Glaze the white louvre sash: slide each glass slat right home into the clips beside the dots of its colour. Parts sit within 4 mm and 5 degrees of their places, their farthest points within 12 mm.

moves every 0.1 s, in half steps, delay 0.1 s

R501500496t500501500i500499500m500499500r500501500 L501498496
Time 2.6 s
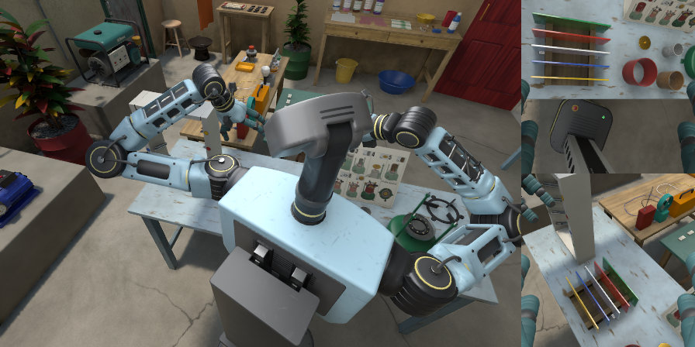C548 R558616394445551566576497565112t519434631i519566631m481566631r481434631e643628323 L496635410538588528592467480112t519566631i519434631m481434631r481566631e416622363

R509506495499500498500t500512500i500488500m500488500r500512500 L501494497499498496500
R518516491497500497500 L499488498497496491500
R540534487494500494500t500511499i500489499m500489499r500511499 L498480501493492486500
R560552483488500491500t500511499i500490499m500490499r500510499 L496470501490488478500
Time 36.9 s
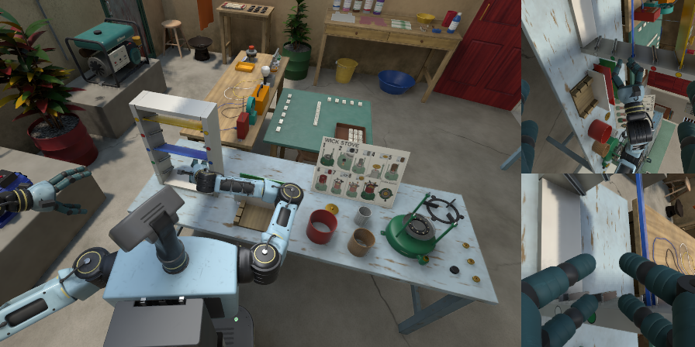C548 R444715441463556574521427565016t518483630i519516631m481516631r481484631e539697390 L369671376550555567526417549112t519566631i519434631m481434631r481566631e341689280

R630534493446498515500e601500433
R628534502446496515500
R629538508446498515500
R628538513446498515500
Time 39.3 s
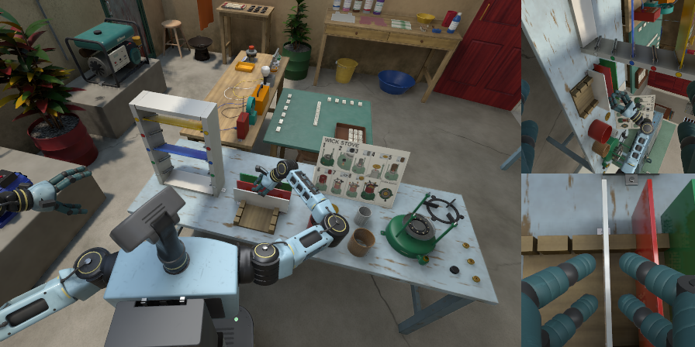C548 R510743440448583519528495596016t518483630i519516631m481516631r481484631e572701361 L369671376550555567526417549112t519566631i519434631m481434631r481566631e341690280

R513556495
R506548498
R501540497
R501526497
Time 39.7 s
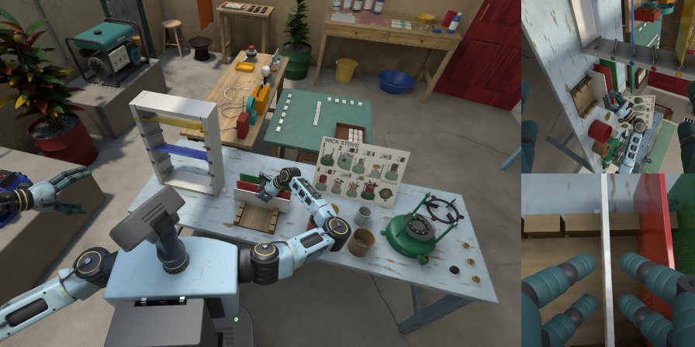C548 R513752440448583520529494596016t518483630i519516631m481516631r481484631e573702359 L369671376550555567526417549112t519566631i519434631m481434631r481566631e341689280

hold
hold
hold
R499500498
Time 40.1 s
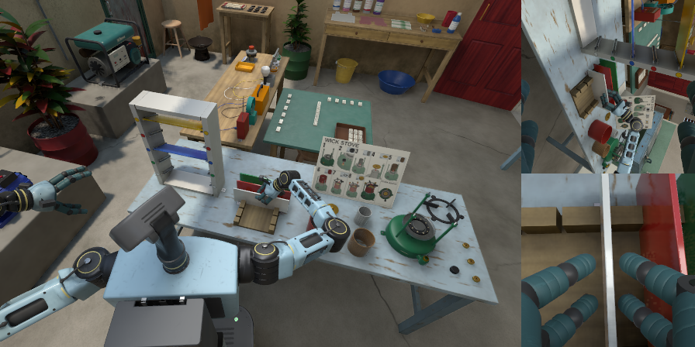C548 R513756440448583520529494596016t518483630i519516631m481516631r481484631e573703358 L369671376550555567526417549112t519566631i519434631m481434631r481566631e341689280

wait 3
Rt500503500i500494499m500495500r500504500
hold
Rt500503501i500495500r500504500
Rt500503500i500496500m500495500r500504500
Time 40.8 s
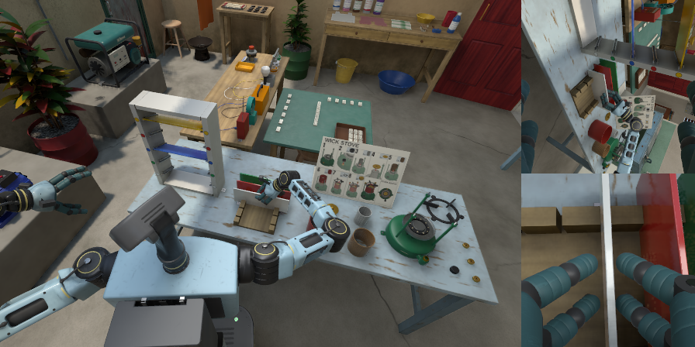C548 R513756440448583520529494596011t518486630i519512631m481513631r481486631e573703359 L369671376550555567526417549112t519566631i519434631m481434631r481566631e341689280

Rt500504500i500496500m500495500r500504500
Rt500505500i500495500m500495500r500504500
Ri500495500m500501500r500499500
Rt500503498i500493497m500493497r500507497
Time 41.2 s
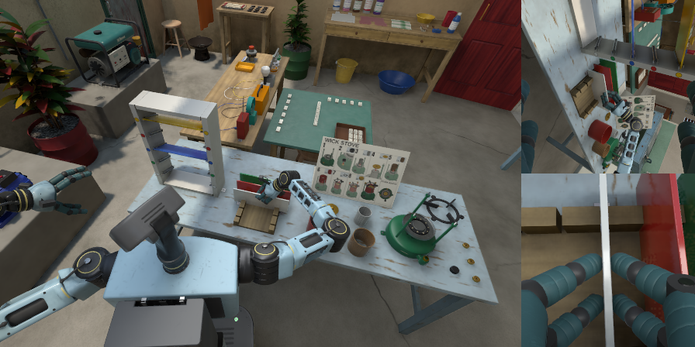C548 R513756440448583520529494596003t518489631i519509631m481509631r481490631e573703359 L369671376550555567526417549112t519566631i519434631m481434631r481566631e341689280

Rt500511494i500481489m500480489r500520490
Rt500519489i500471480m500469480r500530481
R501488497t500521488i500470478m500469478r500532479
R501470497t500520489i500470479m500469479
R499448498
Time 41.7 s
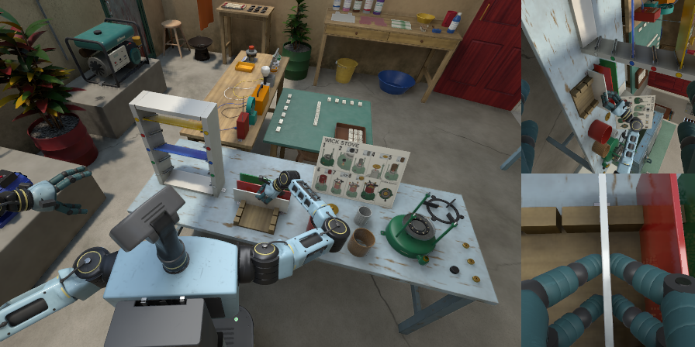C548 R513756439448583520529494596000t518491630i519506630m481507630r481491630e573704359 L369671376550555567526417549112t519566631i519434631m481434631r481566631e341689280

R497428497r500530480
R485410488504500499500
R462396478511500496500
R434394465521500494500
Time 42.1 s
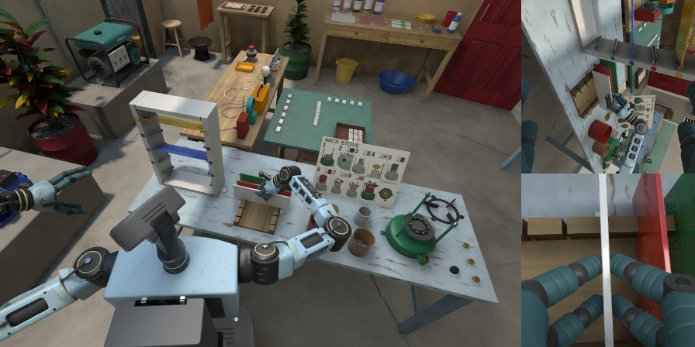C548 R513747439448583521529494596000t518491630i519506630m481507630r481491630e573701358 L369671376550555567526417549112t519566631i519434631m481434631r481566631e341689280

R403404455531500491500
R378422451537500491500
R361444453541498489500e487494528
R351462459545498490500e470504551
